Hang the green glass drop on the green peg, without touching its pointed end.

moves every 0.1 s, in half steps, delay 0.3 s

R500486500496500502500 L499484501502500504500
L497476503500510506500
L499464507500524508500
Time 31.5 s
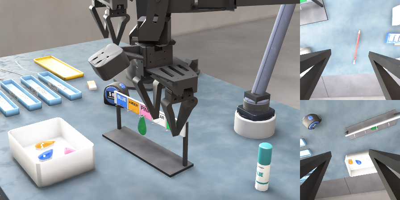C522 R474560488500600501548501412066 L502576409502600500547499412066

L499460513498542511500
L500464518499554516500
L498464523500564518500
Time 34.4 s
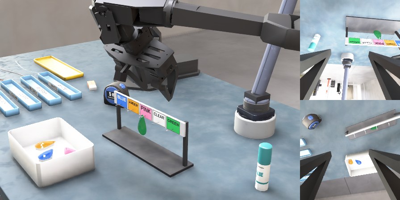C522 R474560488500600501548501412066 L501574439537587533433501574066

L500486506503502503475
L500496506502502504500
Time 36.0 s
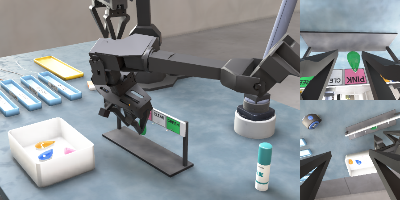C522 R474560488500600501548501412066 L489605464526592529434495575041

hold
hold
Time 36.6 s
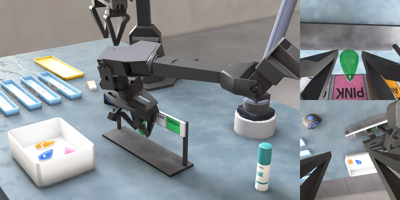C522 R474560488500600501548501412066 L493609469528592528435497576041

hold
hold
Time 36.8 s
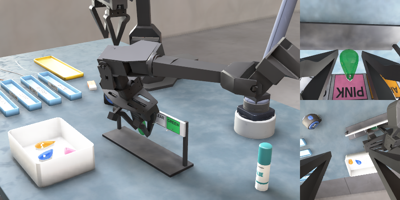C522 R474560488500600501548501412066 L493609469528592528435497576041

hold
hold
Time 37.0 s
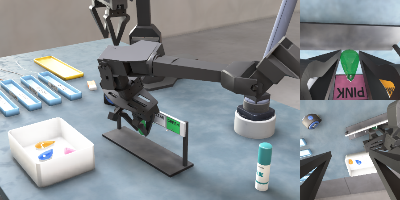C522 R474560488500600501548501412066 L493609469528592528435497576029

L489464501
L483474495
L478480491
L474482484
L472480480
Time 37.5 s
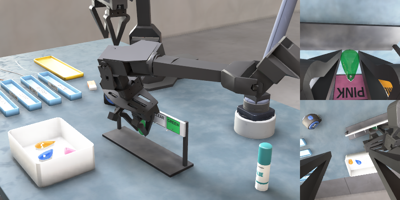C522 R474560488500600501548501412066 L493609469528592528435497576028

L472480477
hold
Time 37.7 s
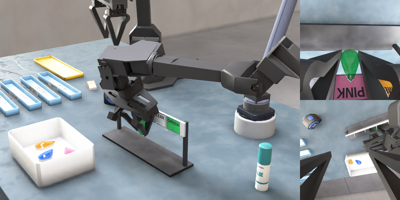C522 R474560488500600501548501412066 L493609469527592528436496577028

L487484491
hold
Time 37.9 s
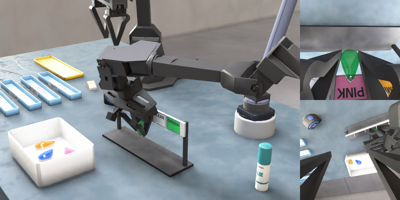C522 R474560488500600501548501412066 L492609468527592528436495577028

hold
L498466482
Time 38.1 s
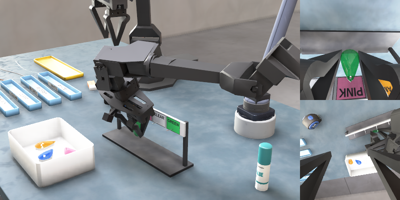C522 R474560488500600501548501412066 L490609466526592529435494576028

L501452460
L512446433
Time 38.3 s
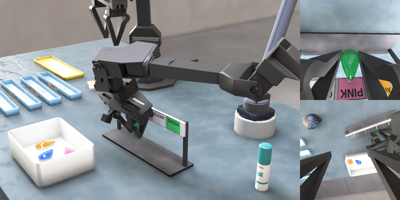C522 R474560488500600501548501412066 L489609466526592529435494575028

L520436415
L532444416
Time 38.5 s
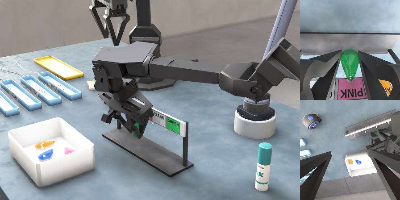C522 R474560488500600501548501412066 L490610465527592528435496576028

L543458431
L549466458
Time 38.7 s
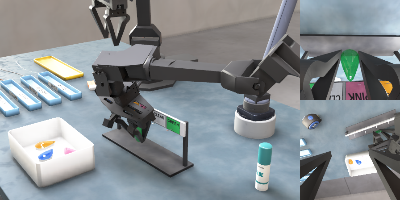C522 R474560488500600501548501412066 L491610462529592527436497576028

L549470482
L538472499
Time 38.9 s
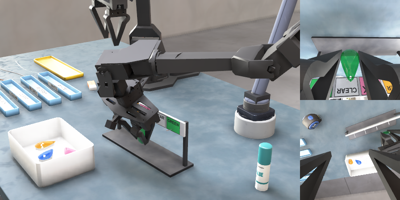C522 R474560488500600501548501412066 L494607454528592528435496576028

L525472511
hold
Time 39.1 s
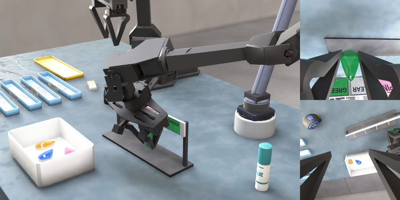C522 R474560488500600501548501412066 L498607449527592528435496576028

hold
hold
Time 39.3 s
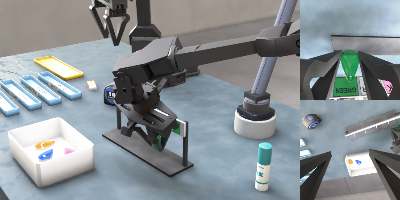C522 R474560488500600501548501412066 L502608448527592528434496575028

hold
L499464507
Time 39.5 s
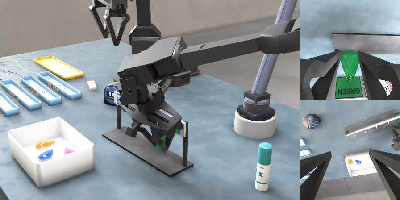C522 R474560488500600501548501412066 L503608449527592528435496576028

L502464510
L503464511
hold
